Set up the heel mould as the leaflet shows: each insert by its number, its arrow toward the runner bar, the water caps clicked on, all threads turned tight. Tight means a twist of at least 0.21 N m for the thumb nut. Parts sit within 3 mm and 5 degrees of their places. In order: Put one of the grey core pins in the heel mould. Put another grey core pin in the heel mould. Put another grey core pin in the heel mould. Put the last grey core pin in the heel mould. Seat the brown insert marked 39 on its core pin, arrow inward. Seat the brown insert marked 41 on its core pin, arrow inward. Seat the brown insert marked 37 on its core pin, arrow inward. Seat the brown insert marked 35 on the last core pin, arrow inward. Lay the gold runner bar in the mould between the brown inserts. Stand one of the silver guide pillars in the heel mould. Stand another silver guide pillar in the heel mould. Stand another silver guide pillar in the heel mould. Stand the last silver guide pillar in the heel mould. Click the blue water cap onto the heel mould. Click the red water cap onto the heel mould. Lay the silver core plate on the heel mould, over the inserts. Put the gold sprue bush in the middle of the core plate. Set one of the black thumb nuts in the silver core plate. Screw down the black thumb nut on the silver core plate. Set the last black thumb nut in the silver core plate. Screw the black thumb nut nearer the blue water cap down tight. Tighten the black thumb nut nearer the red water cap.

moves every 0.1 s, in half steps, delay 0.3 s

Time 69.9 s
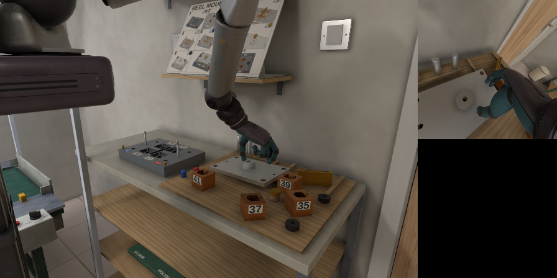C517 R541572448505598522598500479061t515509624i523585626m506585626r490540566l478539559e518454384

R549484412498558501500
R529492431500542500500
R515500458500524500500
hold
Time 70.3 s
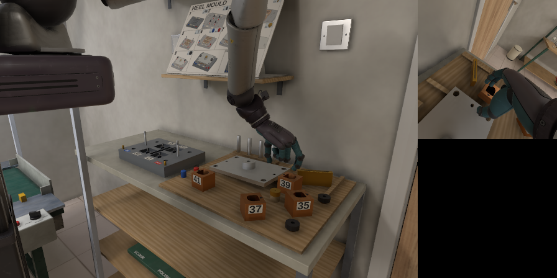C517 R556570435512598517580500440061t515509624i523585626m506585626r490540566l478539559e518456381

hold
hold
hold
hold
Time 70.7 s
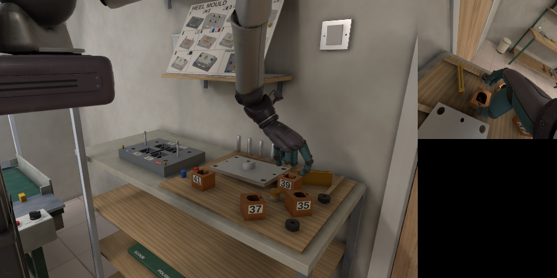C517 R559570428514598515571500430061t515509624i523585626m506585626r490540566l478539559e519456378

hold
hold
R498498501
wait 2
Re498492513
Re493472540
Re486454565
R496498501e479444584
Re473446592
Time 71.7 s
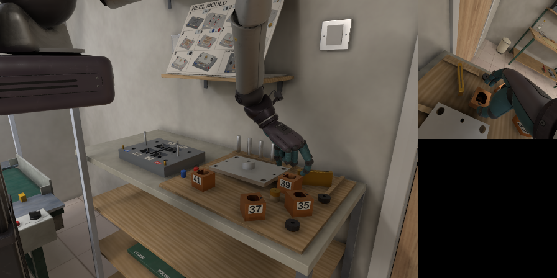C517 R559570428514598515571500430061t515509624i523585626m506585626r490540566l478539559e519456378

R498498499e469450593
Re465456594
Re462464591
R500496500
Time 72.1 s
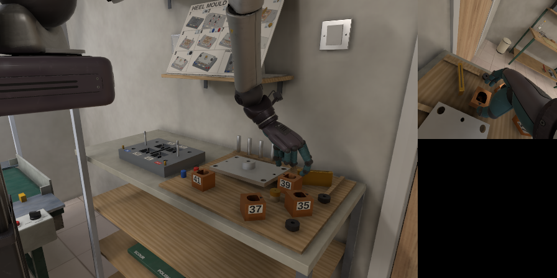C517 R559570428514598515571500430061t515509624i523585626m506585626r490540566l478539559e516448390

Re481488541
R499496498
hold
hold
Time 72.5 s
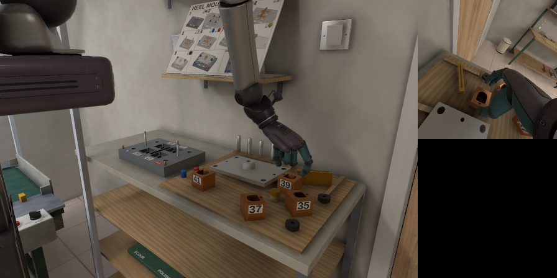C517 R559570428515598515571500430061t515509624i523585626m506585626r490540566l478539559e510441403

hold
R499520498
R498542499498502499500
R498552499
R499546498
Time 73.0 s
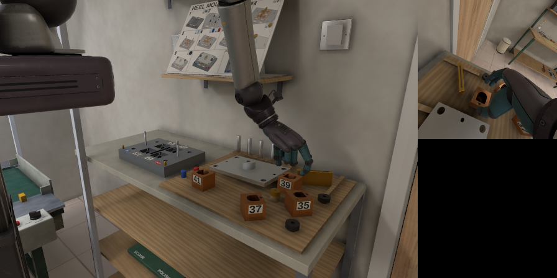C517 R559569428514598515571500430061t515509624i523585626m506585626r490540566l478539559e509440406

R499528498
hold
R498504499
hold
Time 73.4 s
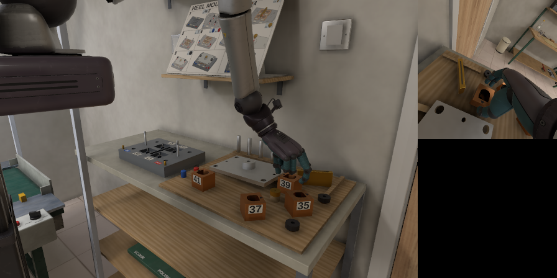C517 R559576428515598514570499429061t515509624i523585626m506585626r490540566l478539559e510447408

hold
hold
Rt500505500i500496500m500495500
hold
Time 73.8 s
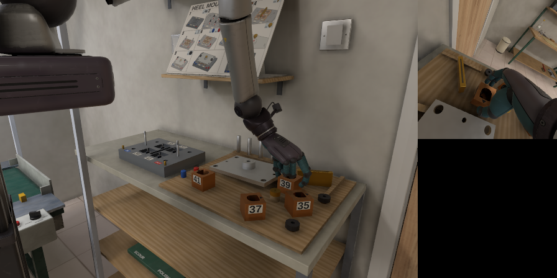C517 R559578428515598514570499429061t515509624i523585626m506585626r490540566l478539559e510448408

Ri500496500m501495500
Rt500504500i500496500m501495500
Rt500504500i500495500m500495500
Rt500504500i500495500m500494500
Rt500504500i500495500m500500499
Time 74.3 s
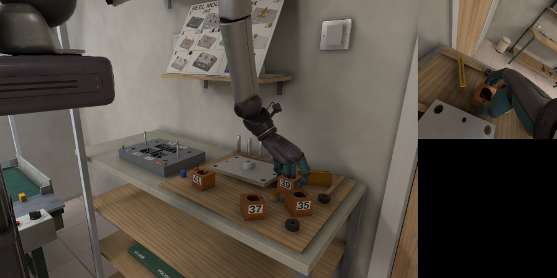C517 R559578428515598514570499429052t515513624i523581626m506580626r490540566l478539559e510448408

Rt500506499m500496498r500500499
Rt501520496i499491498m499490497r500500497l501500498
Rt503532491i499484496m499483495
Rt503535490i498482496m499482495r500500497l501500497
Rt503535490i498481496m500481495r500500497
Rr500500497l501500498
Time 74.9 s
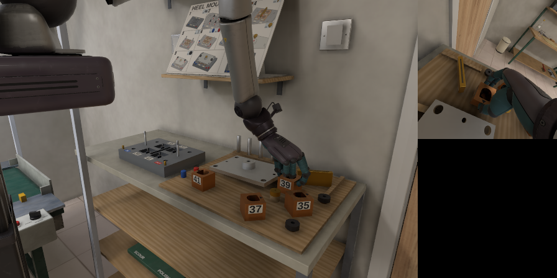C517 R559578428515598514570499429046t515517624i524577626m506577625r490540565l479539559e510448408

Rt503535489i499481496r500500497l500500498
Rr500500497l500500498
hold
R496494499500498500500t503535489r500501497l500501498
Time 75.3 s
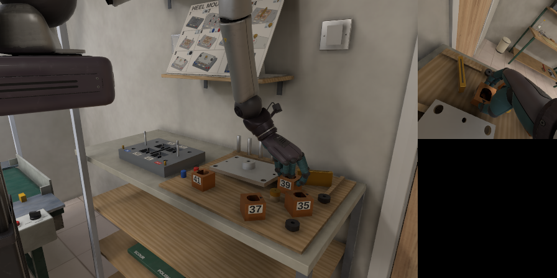C517 R559578428515598514570499429044t515517624i523576625m507576625r490540562l479539556e510448408

R485472500500490500500
R468446499500478500500
R437430500502456499500r500501499l500501498
R406428499500436500500e472406477
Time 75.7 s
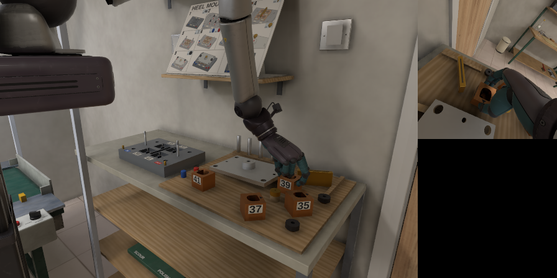C517 R559578428515598514570499429044t515518624i524576625m507577625r490540559l479540554e510448408

R380432496501422502500
R372438497499416502500t504535489r499501499l500501500
R369442502501414504500
R371448507499414502500
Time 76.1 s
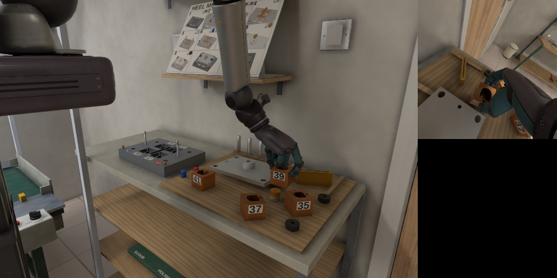C517 R551570428512598516583499445044t515518624i524576625m507577626r490541557l478541551e507437407

R373452515501412502500
R377456520501412502500
R379462530501412502500
R382468537499412502500
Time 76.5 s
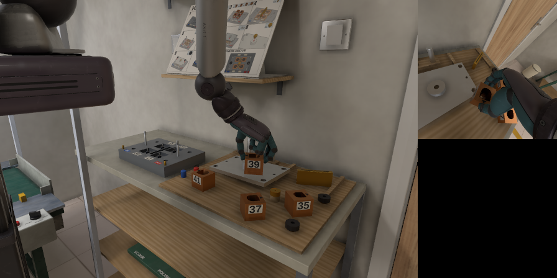C517 R530561428502598519599500488044t515517624i524576625m507576626r490542556l478542551e504426399

R385476549498412501500
R388482557498412501500e496496493
R391488568500412500500e500504506
R395494575500412500500e499510519
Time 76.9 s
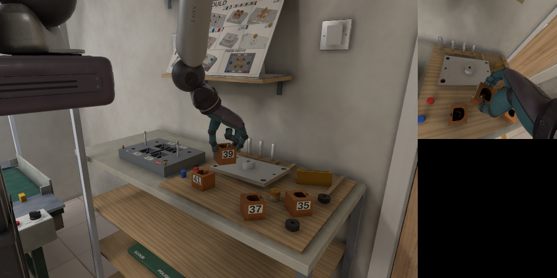C517 R510556432492598517593501536044t515517624i524576625m507576626r490542556l478542551e502420393

R398500585500412500500e498516534
R400506592498412501500e499524544
R403510600499414498500t505536489r500501499
R402514606499414498500
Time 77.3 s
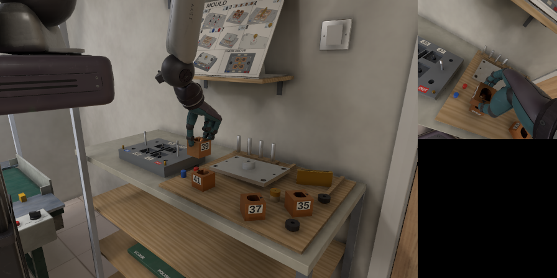C517 R492554442485598510565502576044t515517624i524576625m507576626r490542556l478542551e502420394

R403516608499414498500
R404518610500412500500
R404518612500412500500
R406518612500414500500
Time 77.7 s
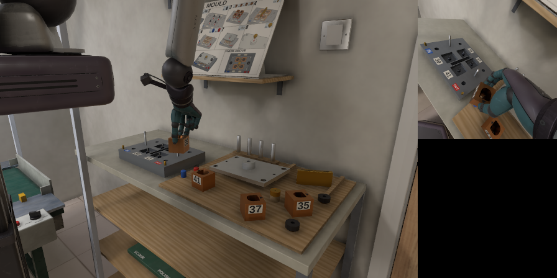C517 R476557457483599501522503597044t515517624i524576625m507576626r490543556l478542551e502424402

R406516612501414498500
R407516609501416498500
R413514601502422499500
R422516588502432499500
